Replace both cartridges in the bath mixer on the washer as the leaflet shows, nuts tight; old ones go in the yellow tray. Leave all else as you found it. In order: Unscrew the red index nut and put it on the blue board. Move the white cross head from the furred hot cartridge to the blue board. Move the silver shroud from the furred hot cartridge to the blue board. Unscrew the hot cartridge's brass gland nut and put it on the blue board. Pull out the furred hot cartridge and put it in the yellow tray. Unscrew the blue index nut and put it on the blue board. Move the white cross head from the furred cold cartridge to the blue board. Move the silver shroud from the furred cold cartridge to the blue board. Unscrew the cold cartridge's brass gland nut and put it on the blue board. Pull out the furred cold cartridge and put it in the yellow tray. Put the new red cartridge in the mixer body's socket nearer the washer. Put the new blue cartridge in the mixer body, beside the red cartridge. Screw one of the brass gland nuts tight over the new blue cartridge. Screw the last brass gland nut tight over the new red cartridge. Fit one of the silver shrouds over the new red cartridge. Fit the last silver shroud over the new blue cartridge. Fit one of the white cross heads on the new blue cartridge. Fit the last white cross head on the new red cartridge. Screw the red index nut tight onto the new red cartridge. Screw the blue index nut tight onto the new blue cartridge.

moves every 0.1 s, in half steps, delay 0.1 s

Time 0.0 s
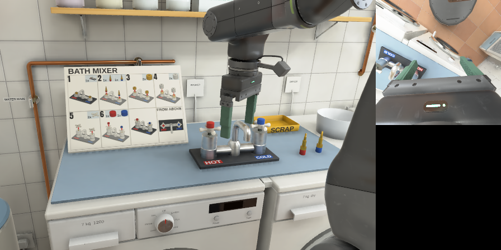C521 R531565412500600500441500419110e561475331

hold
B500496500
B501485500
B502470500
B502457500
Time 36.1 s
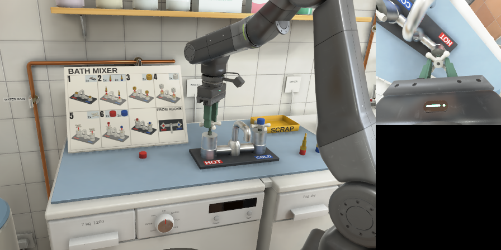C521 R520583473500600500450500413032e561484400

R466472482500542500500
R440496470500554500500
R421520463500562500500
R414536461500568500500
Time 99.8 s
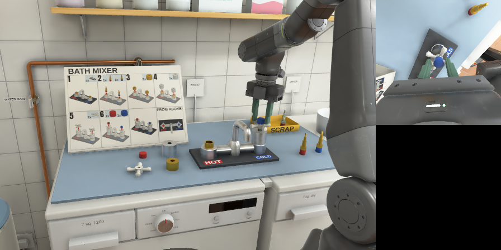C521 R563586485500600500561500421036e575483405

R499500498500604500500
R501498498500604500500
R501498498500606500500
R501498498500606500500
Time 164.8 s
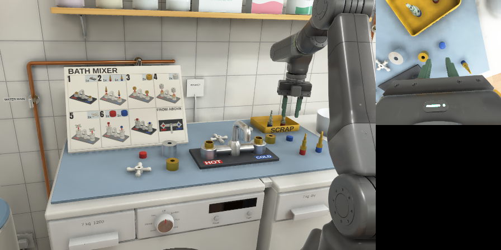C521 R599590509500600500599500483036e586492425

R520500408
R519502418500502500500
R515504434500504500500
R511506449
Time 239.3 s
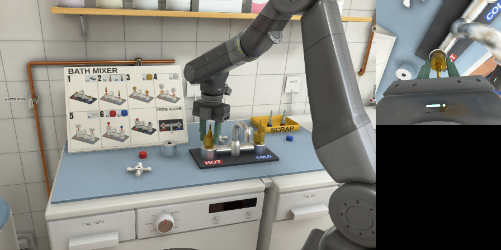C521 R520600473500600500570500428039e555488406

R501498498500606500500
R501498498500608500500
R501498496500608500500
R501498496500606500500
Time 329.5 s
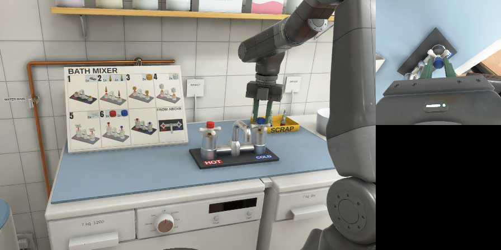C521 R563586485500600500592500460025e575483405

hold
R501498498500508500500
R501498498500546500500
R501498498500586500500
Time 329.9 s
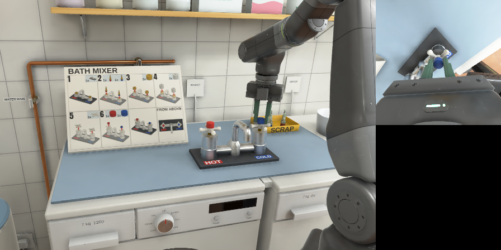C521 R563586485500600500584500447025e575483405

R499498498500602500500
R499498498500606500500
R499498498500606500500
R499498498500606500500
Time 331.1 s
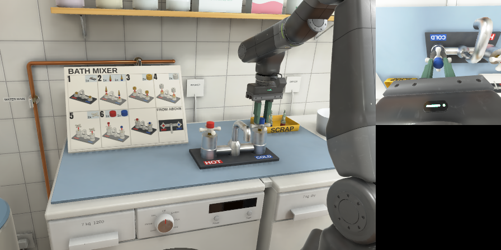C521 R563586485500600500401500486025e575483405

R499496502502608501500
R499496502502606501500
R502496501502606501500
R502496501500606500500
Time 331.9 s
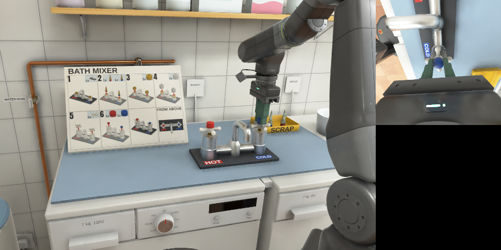C521 R563586485500600500493500600025e575483405

R502496499500606500500
R502496499500606500500
R502496499500606500500
R502496499500600500511
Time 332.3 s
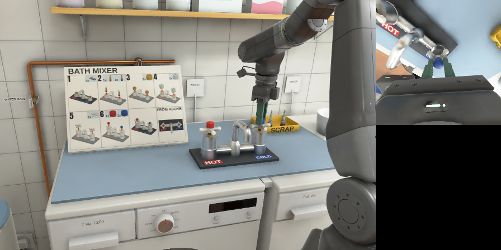C521 R563586485500600500568500574025e575483405

R502496499500562500500
hold
hold
hold
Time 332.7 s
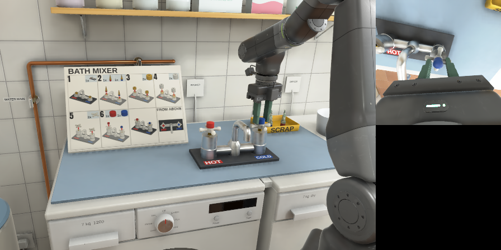C521 R563586485500600500585500553036e575483405

R499498498500500500500
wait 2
R501500496
hold
R501498498
R501498498500492500500
R501498498500454500500
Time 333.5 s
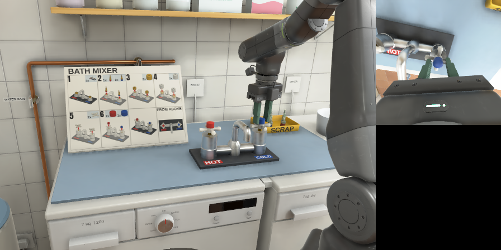C521 R563586485500600500585500553036e575483405

R499498498500414500500
R499500498500398500500
R501500498500394500500
R501498498500394500500
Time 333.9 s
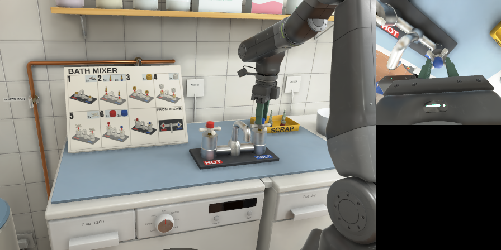C521 R563586485500600500536500593036e575483405

R501498498500394500500
R499498498502394501500
R499498498500394500500
R501498496500394500500
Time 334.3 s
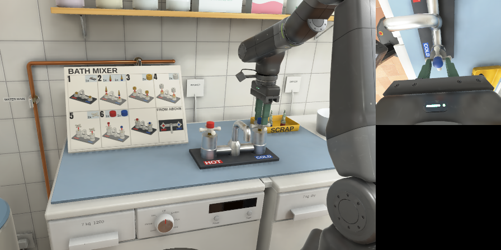C521 R563586485500600500456500590036e575483405

R501500498500394500500
R501498498500394500500
R501498498500394500500
R501498498500394500500
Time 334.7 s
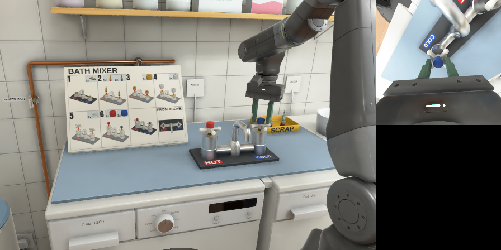C521 R563586485500600500405500530036e575483405

R499498498500394500500
R499498498500394500500
R501500498500394500500
R501500498500394500500
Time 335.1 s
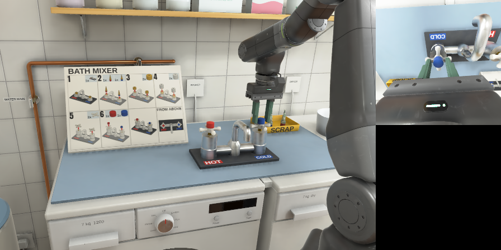C521 R563586485500600500413500451036e575483405

R501498498502394501500
R501498498502394501500
R501498496501394498500
R499498498501394498500
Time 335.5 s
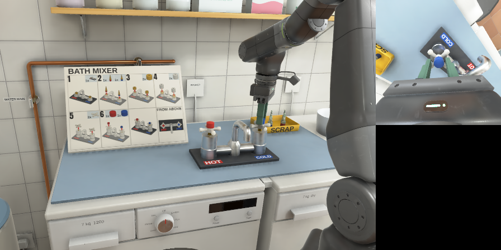C521 R563586485500600500476500403036e575483405

R499498498500394500500
R501498498500394500500
R501500498500394500500
R501500498500394500500
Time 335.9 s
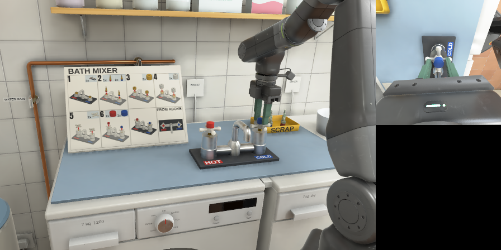C521 R563586485500600500555500416036e575483405

R501498498500402500500
R501498498500440500500
R499498498500480500500
hold
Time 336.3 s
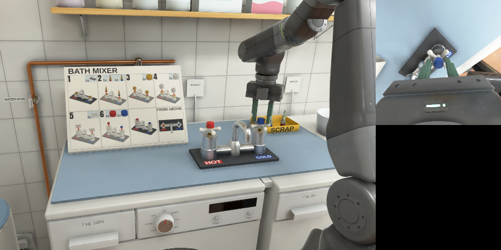C521 R563586485500600500591500460036e575483405

R501498496502500501464
hold
hold
hold
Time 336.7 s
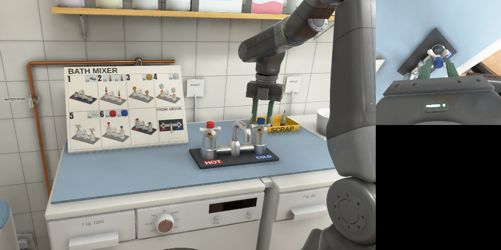C521 R563586485500600500592500460036e575483405

hold
hold
R501500498500508500500
R501500498500546500500
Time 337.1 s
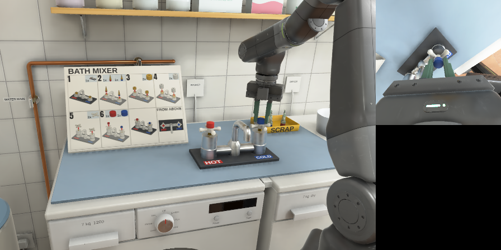C521 R563586485500600500591500459025e575483405

R501500498500586500500
R501500498500602500500
R501500498500604500500
R499500498500606500500
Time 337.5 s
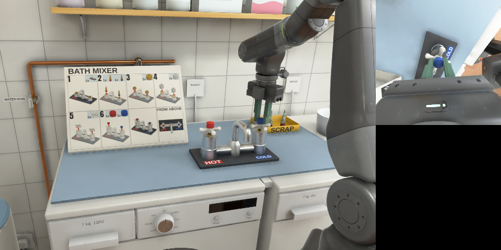C521 R563586485500600500549500413025e575483405

R499500498500606500500
R498498499500606500500
R500498500499606502500
R500498500500606500500
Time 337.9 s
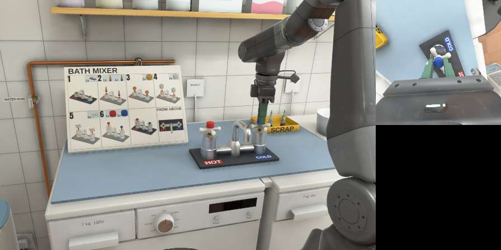C521 R563586485500600500470500405025e575483405

R500498500500606500500
R500498500500606500500
R500498500502608501500
R500498500502608501500
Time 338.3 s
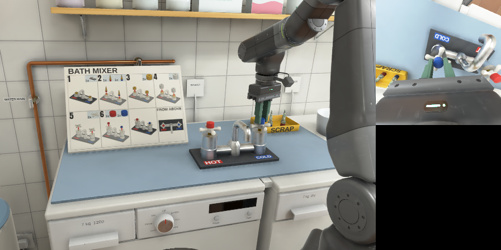C521 R563586485500600500410500457025e575483405

R500498500502606501500
R500498500502606501500
R500498500502606501500
R502498501500606500500
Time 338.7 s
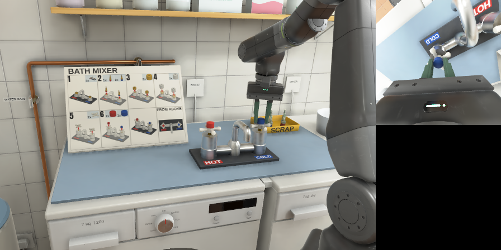C521 R563586485500600500407500537025e575483405

R502498501500606500500
R502498501502606501500
R502498501502606501500
R502498501501606498500
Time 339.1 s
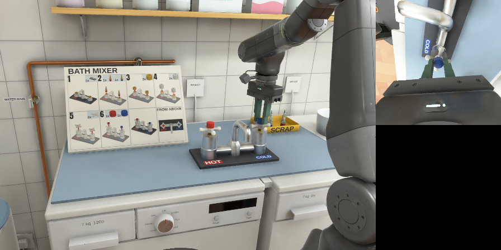C521 R563586485500600500463500593025e575483405

R502498501501606498500
R502498499500606500500
R502498499500606500500
R502498499500606500500
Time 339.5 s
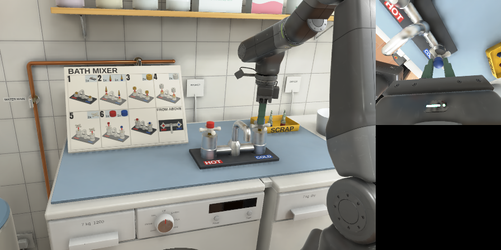C521 R563586485500600500542500591025e575483405

R502498499500600500511
R502498499500562500500
hold
hold
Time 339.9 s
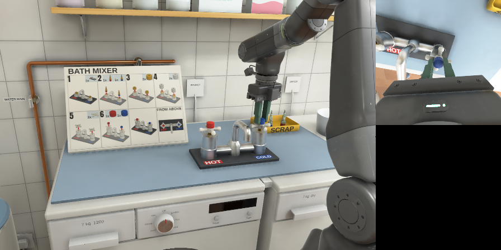C521 R563586485500600500585500553025e575483405

R501498498
hold
hold
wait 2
R501498498501456498500
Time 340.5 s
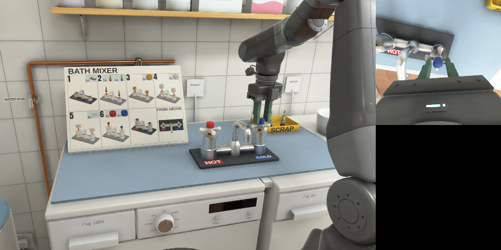C521 R563586485500600500585500553036e575483405

R501498498501410498500
R499498498500394500500
R499498498499394502500
R501498498500394500500
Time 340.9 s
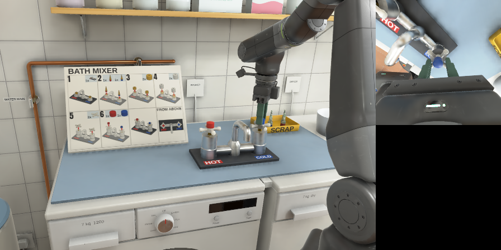C521 R563586485500600500526500597036e575483405

R501500498500394500500
R501500496500394500500
R501498496500394500500
R501498498500394500500
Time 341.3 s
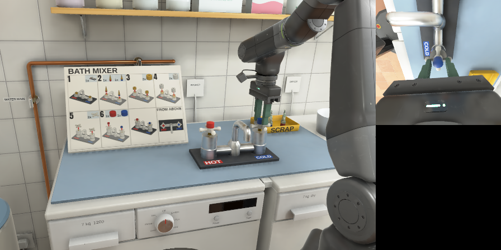C521 R563586485500600500447500585036e575483405

R499498498500394500500
R501498498500394500500
R501498498500394500500
R501500498500394500500
